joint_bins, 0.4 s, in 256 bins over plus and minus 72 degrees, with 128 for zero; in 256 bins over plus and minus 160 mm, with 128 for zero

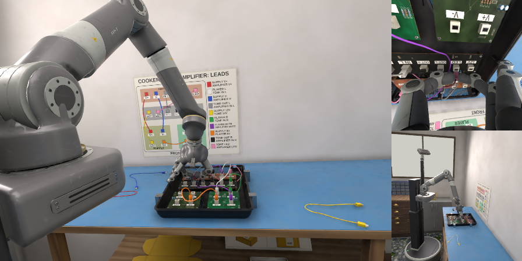R joints -15 50 -21 112 -89 -34 2, 617 43 61, 24 24 -94, -40 91 13, 4, tips 0 -16 159, 30 103 174, 0 12 161, -30 94 177. Torso joints 893. Base. Camera -128 -424 437, 85 50 -19, 49 -87 -8

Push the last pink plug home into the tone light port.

129 130 128 127 128 127 128 0 128 128 128 128 128 128 128 128 128 128 128 128 128 128 128 128
